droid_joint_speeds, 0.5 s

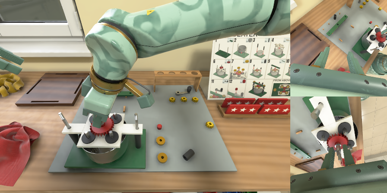R joints 132 4 -105 100 -81 63 -11, 416 117 1004, 4 35 -94, -99 12 1, 24. L joints 98 70 -58 89 146 -108 -3, 540 366 1089, 30 -53 -79, -87 -48 0, 50. Torso joints 239. Base. Head 0 42. Camera 193 0 1279, 74 0 -67, 0 -100 0

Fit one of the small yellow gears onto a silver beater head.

[0.14, 0.21, -0.02, 0.03, 0.08, 0.19, -0.05, 0.63, 0.00, 0.00, 0.00, 0.00, 0.00, 0.00, 0.00, 0.55, 0.001, 0.000, 0.000, 0.000, 0.00, 0.00]
